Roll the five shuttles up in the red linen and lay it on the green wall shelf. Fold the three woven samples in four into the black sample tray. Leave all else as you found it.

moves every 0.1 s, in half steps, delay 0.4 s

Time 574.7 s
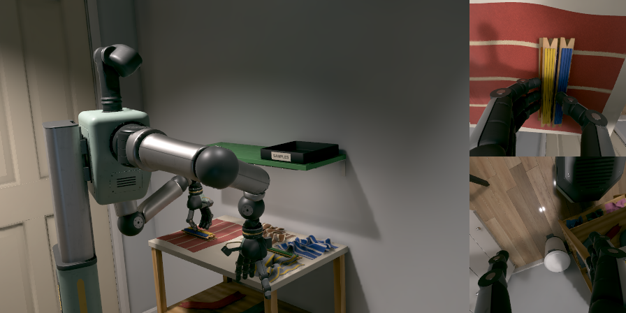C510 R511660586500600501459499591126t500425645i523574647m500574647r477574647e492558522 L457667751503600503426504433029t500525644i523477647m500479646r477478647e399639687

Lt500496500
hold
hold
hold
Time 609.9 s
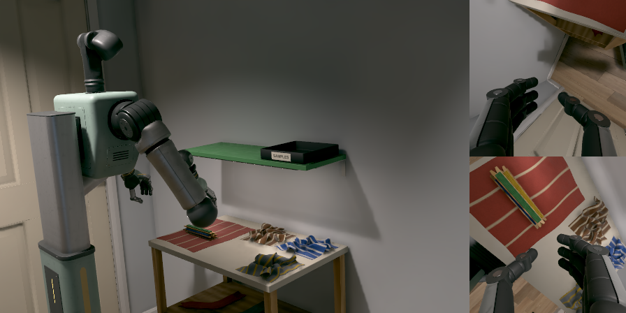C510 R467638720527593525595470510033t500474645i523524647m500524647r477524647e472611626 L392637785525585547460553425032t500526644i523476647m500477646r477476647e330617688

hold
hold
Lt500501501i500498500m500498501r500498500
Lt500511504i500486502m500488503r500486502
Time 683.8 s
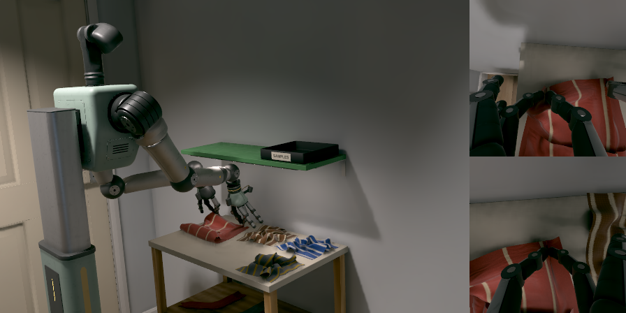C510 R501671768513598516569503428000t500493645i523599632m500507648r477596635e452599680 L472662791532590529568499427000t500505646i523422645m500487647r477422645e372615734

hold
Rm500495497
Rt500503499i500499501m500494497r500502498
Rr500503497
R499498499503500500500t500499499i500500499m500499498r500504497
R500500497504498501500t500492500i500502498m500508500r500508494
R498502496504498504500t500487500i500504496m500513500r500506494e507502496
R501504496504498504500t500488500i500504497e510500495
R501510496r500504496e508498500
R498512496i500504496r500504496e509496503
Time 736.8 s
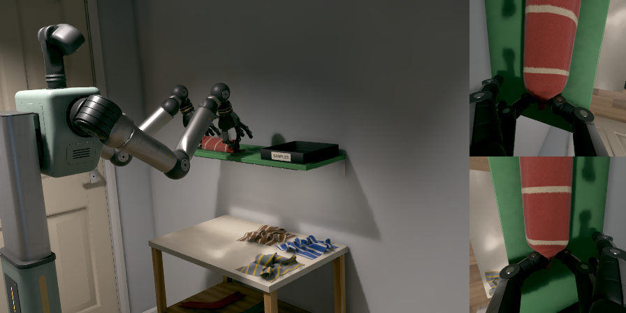C510 R500581742516592534568464564001t500492645i523577645m500510647r477577645e448583668 L465580781535592514432536436000t500504643i523422645m500486644r477422645e382582738

R497502500 L499504499
R499504499 L499506499
R500504500 L499504501
hold
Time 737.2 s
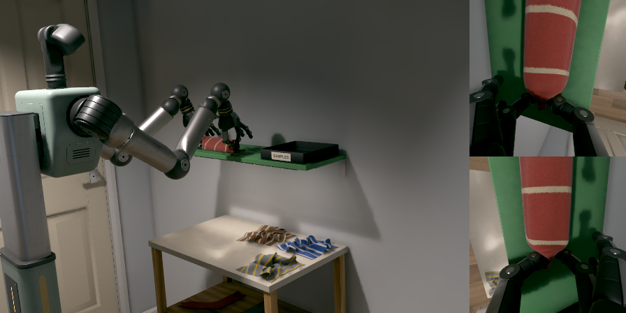C510 R500581742516592534568464564001t500492645i523577645m500510647r477577645e448583668 L465580781535592514432536436000t500504643i523422645m500486644r477422645e382582738

L499500499
hold
R497498497
hold
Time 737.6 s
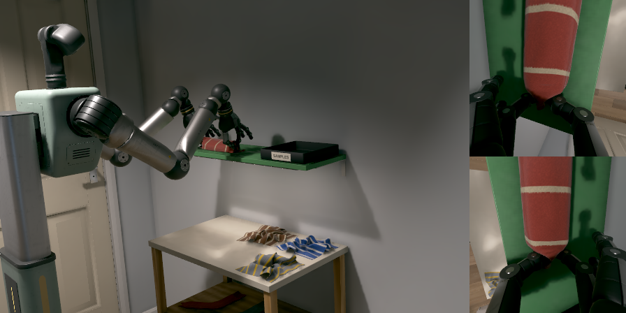C510 R500583742516593534568464564001t500492645i523577645m500510647r477577645e447584668 L465582781535592514432536436000t500504643i523422645m500486644r477422645e382582738

hold
hold
R496498499 L497498497
hold
hold
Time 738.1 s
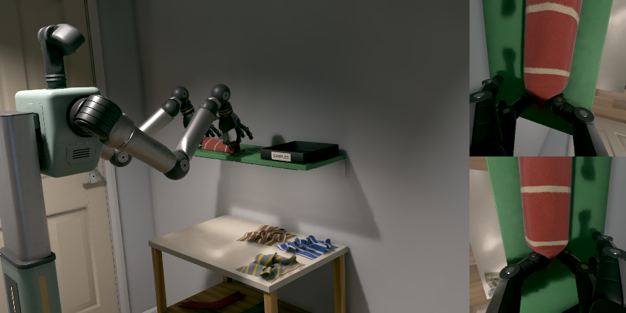C510 R500583742516592534568464564001t500492645i523577645m500510647r477577645e447584668 L465582781535592514432536436000t500504643i523422645m500486644r477422645e382583738

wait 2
Rt500516491i500505498m500472484r500505498 Lt500488493i500495498m500523489r500495498
Rt500502497i500515492m500490494r500513494 Lt500502499i500488494m500509497r500485492
Rt500489500i500516491m500506499r500518489 Lt500515502i500482489m500496502r500481489
Rt500487500i500513491m500510500r500517489 Lt500518502i500486491m500493502r500483489
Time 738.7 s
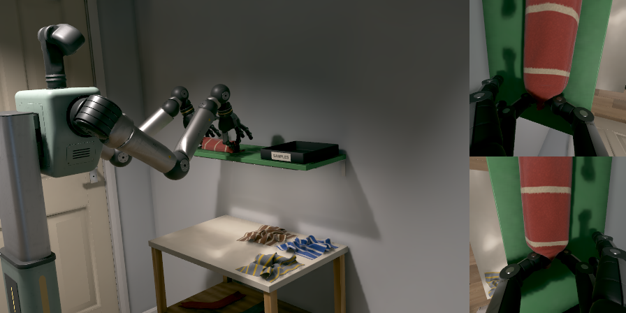C510 R500583742516592534568464564001t500492645i523577645m500510647r477577645e447584668 L465582781535592514432536436000t500504643i523422645m500486644r477422645e382583738

Rt500486501i500512491m500513501r500513491 Lt500518502i500488491m500490503r500488491
Rt500492501i500510492m500507501r500508493 Lt500509501i500492494m500495501r500493494
Rt500497500 Lt500503500
Rr500502498 Li500496497
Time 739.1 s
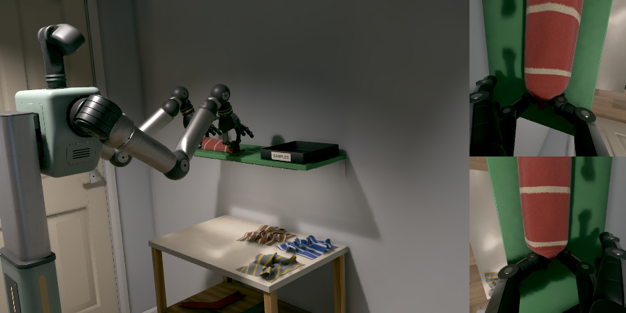C510 R500583742516592534568464564006t500488644i523591638m500511645r477591638e447584668 L465582781535592514432536436007t500510644i523409638m500486645r477407637e382583738

hold
Rm500499500
hold
Rr500504496
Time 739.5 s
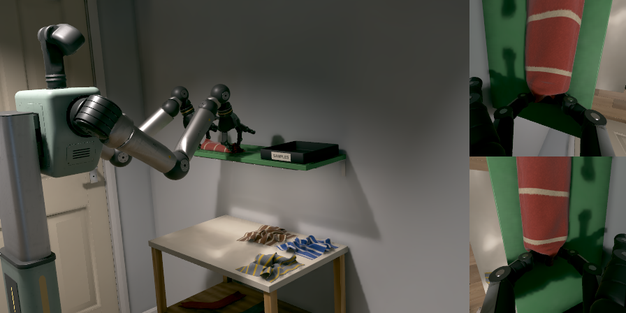C510 R500583742516592534568464564025t500478645i523602630m500521647r477599633e447584668 L465582781535592514432536436025t500522645i523399630m500480647r477398630e382583738

hold
hold
R503498494 L493498502
R507498490 L489498506
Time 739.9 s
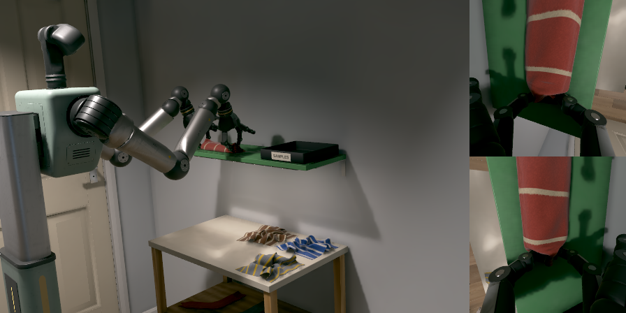C510 R500583742516592534568464564024t500478645i523602629m500520647r477600631e447584668 L465582781535592514432536436025t500522645i523397629m500480647r477397629e382583738

R509496484 L486496512
R512494481 L482494516
R513492480501500499500 L479492516501500499500
R512490481504500496500 L481490515504500496500
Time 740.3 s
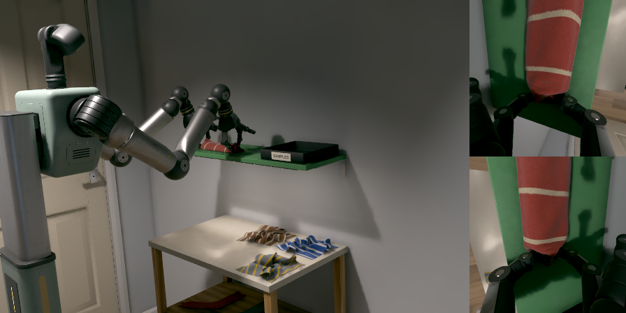C510 R501583741516592534568464564024t500478645i523602629m500520647r477600631e448584668 L464582782535592514432536436025t500522645i523397629m500480647r477397629e382583738

R511488483507500493500 L481488512507500493500
R509484481508500491500 L481484509508500491500
R508480480508500491500 L482480511508498491500
R506478481508500491500 L483478509508498491500
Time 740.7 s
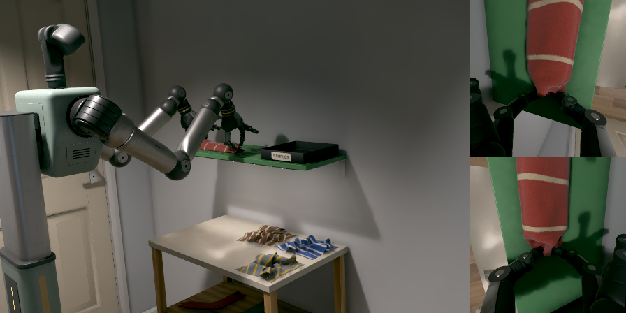C510 R504581738517592535567463564024t500478645i523602629m500520647r477600631e449585666 L461581785536592515432537437025t500522645i523397629m500480647r477397629e380584740

R505480486508500491500 L486480506508500491500
R502480489507500493500 L487482505507500493500
R500484492505500494500 L490484502504500496500
R500488494 L492488500503500497500
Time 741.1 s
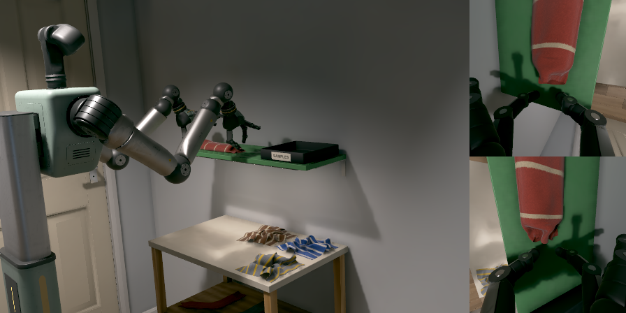C510 R506578734523588541565455562024t500478645i523602629m500520647r477600631e448587664 L457577788542588521435545439025t500522645i523397629m500480647r477397629e377587740

R500492497501500499500 L496492499
L499496499501500499500
L499498499
R497498497
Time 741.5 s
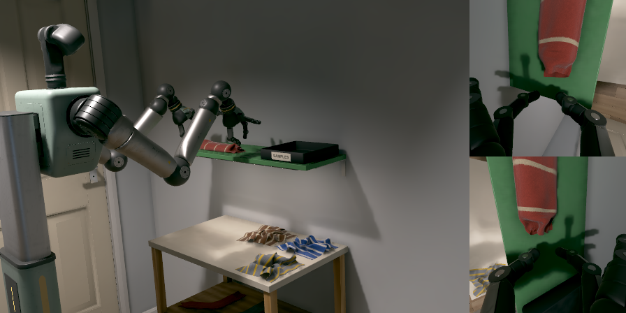C510 R507575732527585545562449559024t500478645i523602629m500520647r477600631e448588663 L455574789546585524437551441025t500522645i523397629m500480647r477397629e376588741

hold
R488494489503500497500 L488492489503500497500e492504506
R478486480507500493500 L478486480507500493500
R468482470511500488500e493528472 L465484470510500490500
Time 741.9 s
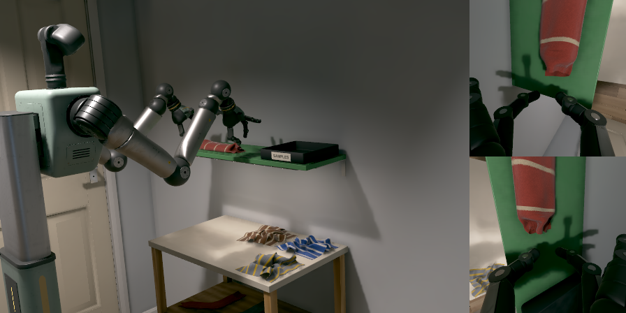C510 R508574732527585545562449559024t500478645i523602629m500520647r477600631e448588663 L455573789547585525438552441025t500522645i523397629m500480647r477397629e376588741

R458480463514500485500 L458484460512500487500
R453486459516500482500 L453488456515500484500
R453492456518500481500 L452494455518500481500
R450502456514500485500 L450502456515500484500
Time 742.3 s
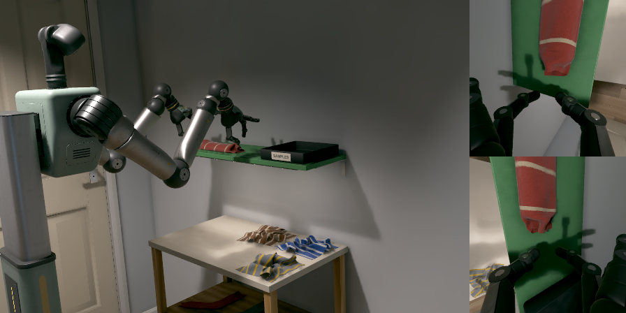C510 R505572729531582548560444557024t500478645i523602629m500520647r477600631e447592659 L453571787550582528440556443025t500522645i523397629m500480647r477397629e371592741

R450512459508500491500 L452508458508500491500
R451528462 L452524461504500496500
R451544465503498500500 L452540461
R455552472 L455550466501500499500
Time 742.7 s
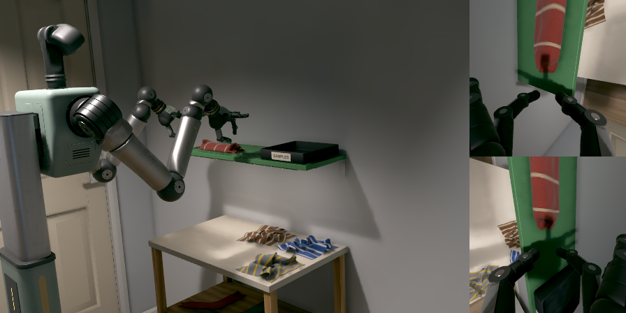C510 R495569720541571558552430549024t500478645i523602629m500520647r477600631e441603648 L443569777560571537448570451025t500522645i523397629m500480647r477397629e358602739

R461556477500500500500 L461554472
R471558487496500504500 L471558481496500504500
R480556495490500510500 L481558491492500509500
R486562501488500513500 L487562496489500512500
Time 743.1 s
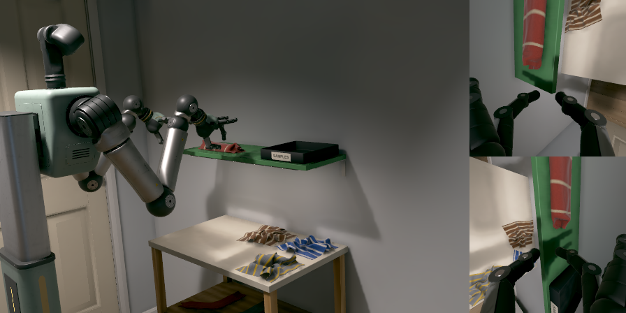C510 R485577712543568560549427547024t500478645i523602629m500520647r477600631e432612636 L433576769562568540450573453025t500522645i523397629m500480647r477397629e343610736

R487564502488500513500 L489564498488500513500
R486566501488500513500 L489566498486500515500
R486568501488500513500 L489568498486500515500
R490568502488500513500 L491570497488500513500
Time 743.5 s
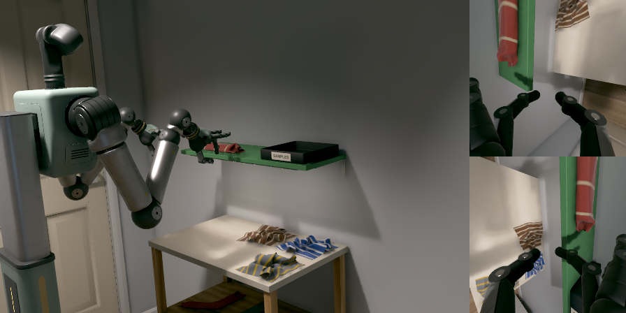C510 R479589710540572557553431550024t500478645i523602629m500520647r477600631e426615629 L427589765559571537447569451025t500522645i523397629m500480647r477397629e335615729

R493566502486500512500 L496568499489500512500
R496568502488500510500 L497568500489500512500
R500566500490500510500 L499566501489500512500
R501564501490500510500 L500566500490500510500
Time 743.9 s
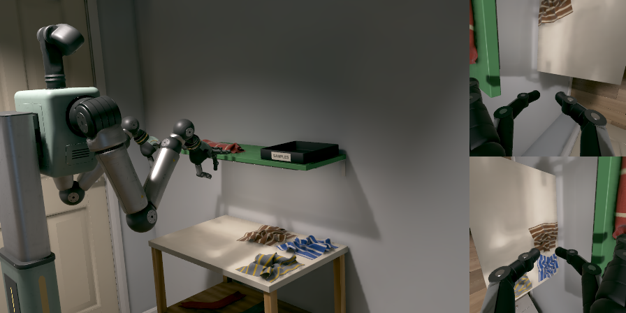C510 R476605710532581550559442556024t500478645i523602629m500520647r477600631e421617628 L425604765551581529441558444025t500522645i523397629m500480647r477397629e334617721

R501566501490500510500 L500566500490500510500
R501564501492500509500 L500566500490500510500
R501564501492500509500 L501566501490500510500
R501558501492500509500 L503558500492500509500
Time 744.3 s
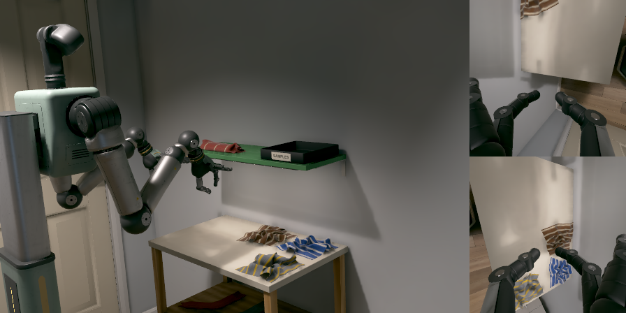C510 R476620711525587542564453561024t500478645i523602629m500520647r477600631e416618629 L424620765544587522436547440025t500522645i523397629m500480647r477397629e334618714

R503550503493500507500 L501550501493500507500
R503536503495500506500 L501536501496500504500
R501522501 L501524501499500504500
R500510500499500501500 L500512500
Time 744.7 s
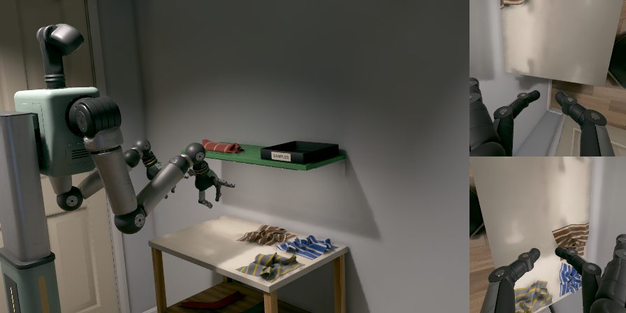C510 R476635711517592536567462564024t500478645i523602629m500520647r477600631e411618632 L425635766537592515432537437025t500522645i523397629m500480647r477397629e337618709

hold
hold
hold
R499498499
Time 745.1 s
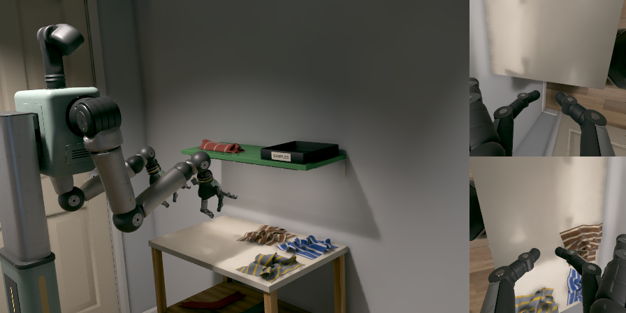C510 R477643712514593533568467565024t500478645i523602629m500520647r477600631e410618634 L425643766533594512431533436025t500522645i523397629m500480647r477397629e339618709

hold
hold
R500498500
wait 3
B500498500
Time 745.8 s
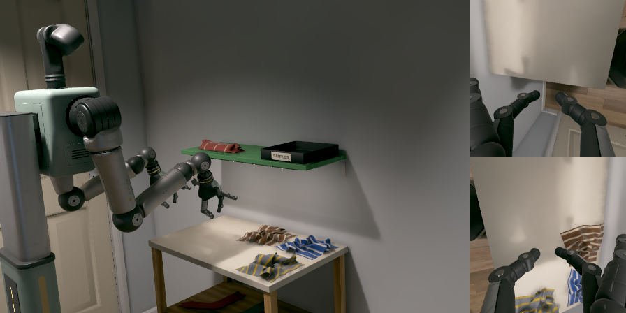C510 R477643712514594533568467565024t500478645i523602629m500520647r477600631e410618634 L425643766533594512431533436025t500522645i523397629m500480647r477397629e338618709

B500491500
B501478500
R503500494500500500500 L503498494500500500500 B501465500
B502455500
L505496491 B502447500
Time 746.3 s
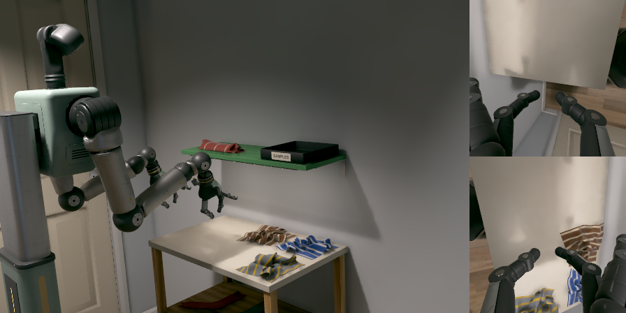C510 R477643711514594532568467565024t500478645i523602629m500520647r477600631e411618633 L426643766533593512431533436025t500522645i523397629m500480647r477397629e339618708

B502440500
B502437500
B503438500
B503441499
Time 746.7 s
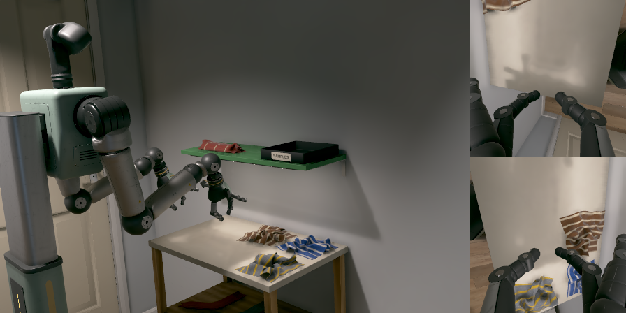C510 R491643697514594532568467565024t500478645i523602629m500520647r477600631e425618620 L439643752533593512431533436025t500522645i523397629m500480647r477397629e353618694

B502446499
B501454500
B501463500
R493496502 B501474500
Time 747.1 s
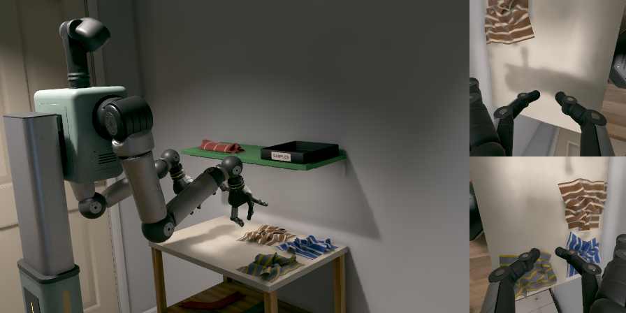C510 R511643678514594532568467565024t500478645i523602629m500520647r477600631e444618600 L459643732533594512431533436025t500522645i523397629m500480647r477397629e372618675

B501488500
hold
hold
hold
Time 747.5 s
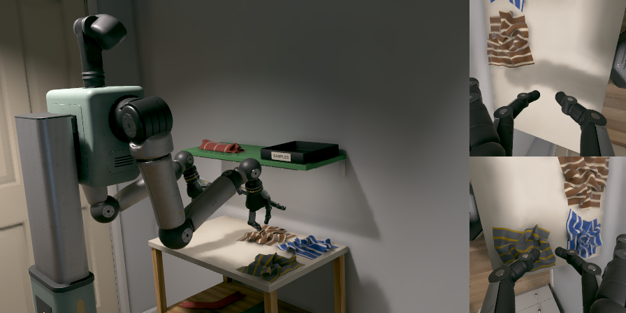C510 R523643665514594533569467565024t500478645i523602629m500520647r477600631e456618588 L471643720533594512431533436025t500522645i523397629m500480647r477397629e384618663

hold
hold
hold
hold
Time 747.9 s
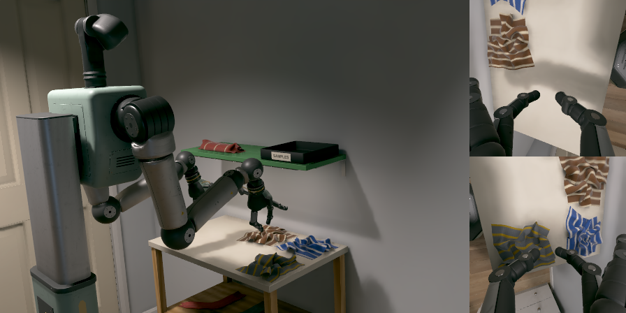C510 R522643666514594532568467565024t500478645i523602629m500520647r477600631e457618588 L471643721533593512431533436025t500522645i523397629m500480647r477397629e385618662

hold
hold
hold
Le505500488
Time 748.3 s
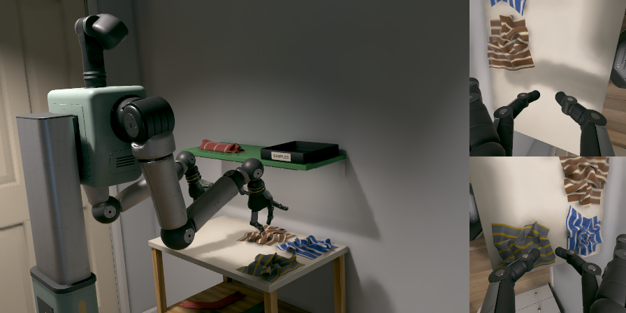C510 R523643665514594532569467565024t500478645i523602629m500520647r477600631e457618588 L471643720533594512431533436025t500522645i523397629m500480647r477397629e385618662

hold
Le509498481
hold
Le512498484
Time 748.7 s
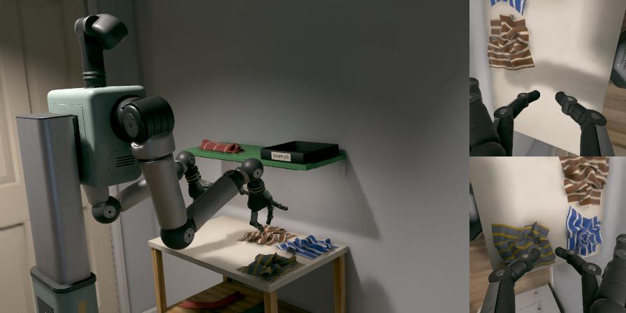C510 R523643666514594532569467565024t500478645i523602629m500520647r477600631e457618588 L471643720533594512431533436025t500522645i523397629m500480647r477397629e385618661

L499498499
Le514498488
Re492500506
hold
